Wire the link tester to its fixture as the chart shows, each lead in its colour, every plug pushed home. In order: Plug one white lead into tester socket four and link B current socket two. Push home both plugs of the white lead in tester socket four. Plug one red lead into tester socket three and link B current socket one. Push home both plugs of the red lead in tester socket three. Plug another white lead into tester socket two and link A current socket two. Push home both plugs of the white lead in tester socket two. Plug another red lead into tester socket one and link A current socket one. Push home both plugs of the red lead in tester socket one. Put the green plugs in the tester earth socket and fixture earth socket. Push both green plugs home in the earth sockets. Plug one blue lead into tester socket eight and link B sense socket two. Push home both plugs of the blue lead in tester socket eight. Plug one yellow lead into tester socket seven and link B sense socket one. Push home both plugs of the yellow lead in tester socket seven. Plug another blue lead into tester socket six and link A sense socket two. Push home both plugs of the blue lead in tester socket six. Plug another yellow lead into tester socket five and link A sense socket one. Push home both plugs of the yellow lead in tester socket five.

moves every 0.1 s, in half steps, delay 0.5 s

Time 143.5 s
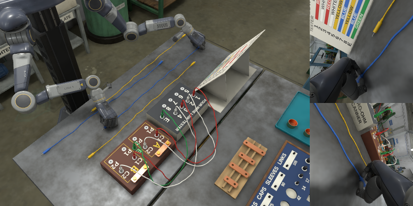C551 R439765422478590462585499447002t517534606i518559607m506543574r490541566l479539560e358711418 L570766573530590533425500566002t517466606i518441608m506457575r490460566l479461559e462732572

Rt503519489i503483490m500500497r500500497 Lt502481489i501517489m500500497r500500497
Rm500500497r499500497l501501497 Li504517490m500500497l501499498
Ri503482490m500500497 Lm500500497r499500497l500500498
Rm500500497r500500497l500500498 Lm500500497l500500498
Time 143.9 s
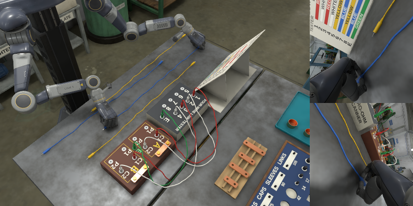C551 R439766422477590463585499447000t517535605i519558606m506544572r491541564l479539558e358711418 L570765574530590533425501566000t518464605i521443606m506457572r491460564l479461557e462732572

Rm500500497l500500498 Lm500500497r500500497l500500498
R496504501t503519488m500500497r500501497l500500498 L498502499500498500500
R496494501499500498500 L493492494499498498500m500499497r500499498l500499498
R496480501495502495500m500501498l500501498 L487476488493500494500
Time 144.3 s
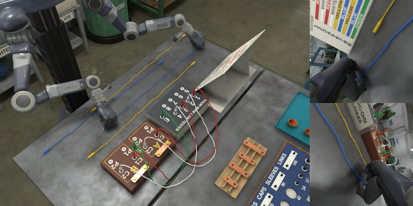C551 R439765422478590463585499447000t517536606i519558606m507544569r490540561l479540555e358711418 L570766574529590533425500566000t519464605i519443607m507457568r491460561l479460555e462732572

R492458498492504485500t503518489i503484490m500501498r500501499 L477454479487500488500t501483490i503516490
R489440493487504478500t502514492i502488493m500501498r500501498e478486490 L467438468482498483500t501487493i503512493m500499498r500499498l500499499
R483428485484506469500t502509495i501492496m500501498l500501499e466486489 L455428451473496476500t500491495i502509495
R479420478480510459500i501493496r499501499e455492492 L444420437464496472500t500490494i502511493r500499499l500499499
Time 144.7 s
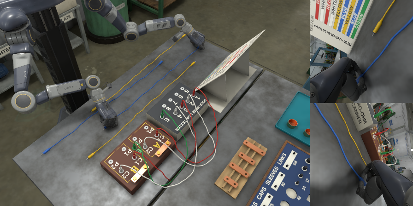C551 R439765422478590463585499447000t517535606i519557607m507544565r490541558l479540553e358711418 L570766573529590533425501566000t518464606i519443607m507457565r490460558l479460552e461732572

R476418473478512453500t502510494i502492495e447498498 L437418427459494468500t501488493i503513492r499498500
R473420470477512448500t501512493i502490494e443498503 L434418422455494465500t501485492i503514491m500500501
R472424464478514451500t501514492i502488493m500500501e444496501 L433422418457494468500t502484490i504516489
R473426455481514454500t502515490i503486491 L435426412458494472500t502482489i504518488
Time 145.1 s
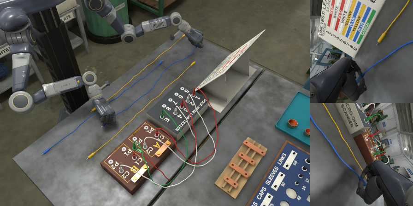C551 R438755421488589456582484446000t518535606i519557608m507545563r490542556l478541551e353709416 L565755567539589523425516564000t518464606i518443607m507455562r490459556l478459551e453738569

R473432447489512456500t502517489i501485489 L439432405460494479500
R474436441494510459500t504515491i499485490 L442436401462492488500
R474438433500510463500t504513493i502487491r500501500e446484508 L442438400464494495500
R475440431505510466500t504508496i501491494m500500499r500501499l500501500e448482507 L443442398465494499500
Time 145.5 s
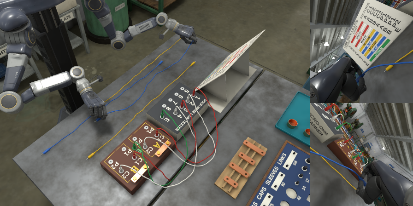C551 R433735412518578440561444445000t518536606i520557607m507545562r490543556l478542551e340708416 L550735547562579496432556548000t518464606i519443607m507455562r490457556l478458550e435745563

R476442427510508470500t503507497i502493496e452484510 L446444394466494503500
R475444423514506471500e455486513 L447446395467496508500
R476446421516506471500r500500501e460484510 L447446395468496512500
R476448421518506472500t501509495i501490494m500500501l501499500e469482506 L450446393469496515500
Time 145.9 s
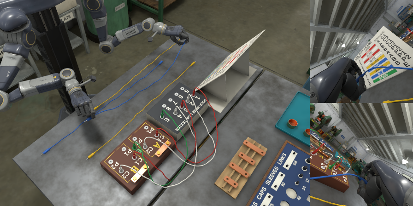C551 R428720399535567435536426443000t517537605i518557607m507545563r490543556l478542551e327706418 L538720525570568478437573525000t518464606i519443608m507455563r490457556l478458550e423746560

R478448420522504473500i501491495e474480503 L452448392471496517500
R479450416524502473500t502511495i502490494e482474499 L453450390470496519500e581476439
R482450414524504473500t502513493i502488492e488468493 L455450389468496520500
R486452413526504472500t502514492i501486490e497466487 L459452390467498522500
